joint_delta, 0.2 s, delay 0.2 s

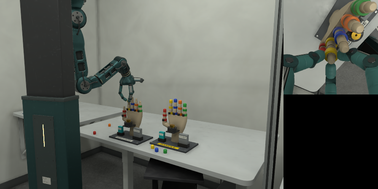R joints 36 -1 126 14 -87 162, 364 -171 233, 0 0 -100, -97 23 0, 18, tips 0 -19 152, 18 10 152, -10 6 149. Torso joints 790. Base. Camera -947 -744 459, 93 34 -14, 34 -94 0

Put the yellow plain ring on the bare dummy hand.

R500491483501526493485t500506498i493496497m500500500 B500500500
